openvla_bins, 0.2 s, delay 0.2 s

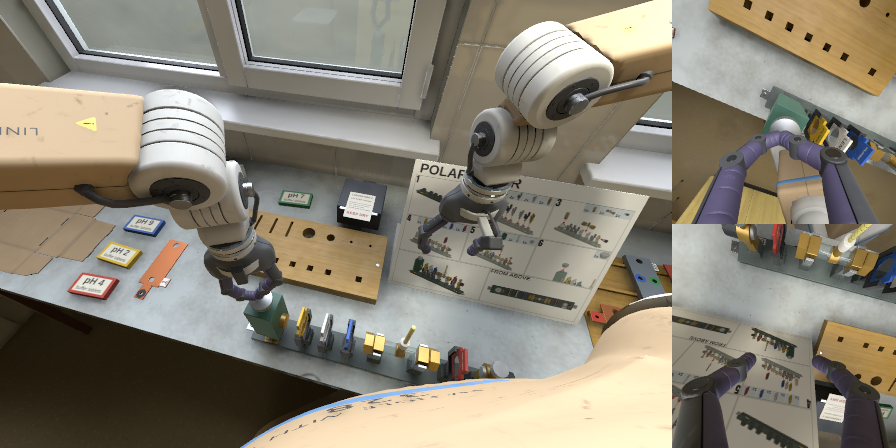R 205 44 522, 1 62 78, -100 -4 4, 64, tips 0 -40 146, 0 40 147. L -132 117 488, 0 63 78, 98 -17 14, 0, tips 0 1 143, 0 -8 144. Base. Head -22 52. Camera 649, 0 -62 -79

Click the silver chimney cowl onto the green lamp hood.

128 128 128 128 128 128 130 128 128 128 128 128 128 128 126 125 128 128 128 0 128 165 148 128 85 160 128 128 128 128 128
